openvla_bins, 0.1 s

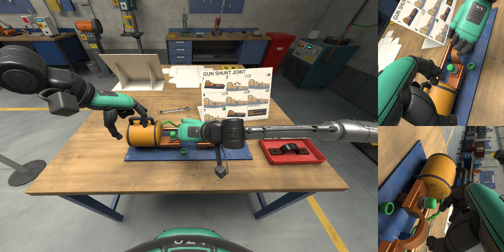R -4 36 495, -3 4 100, -100 -5 -2, 30, tips 15 16 124, 15 77 126, 6 44 74, -10 40 65, -21 39 59. L -171 8 376, 0 72 70, -70 50 -51, 60, tips 15 -9 124, 24 -84 126, 6 -84 125, -10 -40 66, -21 -39 60. Base. Head 0 42. Camera 521, 0 -71 -70

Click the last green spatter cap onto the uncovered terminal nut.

125 138 134 131 126 126 67 128 131 128 128 127 128 128 128 128 128 128 128 128 128 128 128 128 128 128 128 128 161 128 128 128 128 128 128 128 128 128 128 128 128 128 128 128 128 128 128 128 128
